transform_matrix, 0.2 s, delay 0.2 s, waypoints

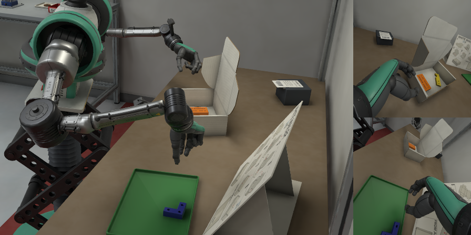R 378 -443 132, -1 0 -100, 40 92 -1, 34, tips 15 22 124, 24 71 126, 7 71 126, -10 40 66, -22 39 59. L 441 215 140, -11 -82 -57, -99 11 3, 35, tips 15 -22 124, 24 -72 126, 6 -72 126, -10 -40 67, -21 -39 60. Base. Camera 294 -1463 748, 6 90 -44, 100 -5 4
right matrix: -0.915 0.403 -0.013 0.378 0.403 0.915 -0.004 -0.443 0.010 -0.009 -1.000 0.132; gripper: 0.034; thumb: 0.015 0.022 0.124; index: 0.024 0.071 0.126; middle: 0.007 0.071 0.126; ring: -0.010 0.040 0.066; little: -0.022 0.039 0.059
left matrix: -0.037 -0.993 -0.114 0.441 -0.567 0.115 -0.815 0.215 0.823 0.035 -0.568 0.140; gripper: 0.035; thumb: 0.015 -0.022 0.124; index: 0.024 -0.072 0.126; middle: 0.006 -0.072 0.126; ring: -0.010 -0.040 0.067; little: -0.021 -0.039 0.060
base: 0.000 0.000 0.000

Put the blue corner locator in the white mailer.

right matrix: -0.928 0.371 -0.029 0.344 0.371 0.928 -0.016 -0.533 0.021 -0.026 -0.999 0.112; middle: 0.007 0.072 0.126; ring: -0.010 0.040 0.065; little: -0.021 0.040 0.058
left matrix: -0.037 -0.993 -0.114 0.441 -0.568 0.115 -0.815 0.215 0.822 0.035 -0.568 0.139; gripper: 0.036; middle: 0.007 -0.072 0.125; little: -0.021 -0.039 0.059
base: 0.000 0.000 0.001
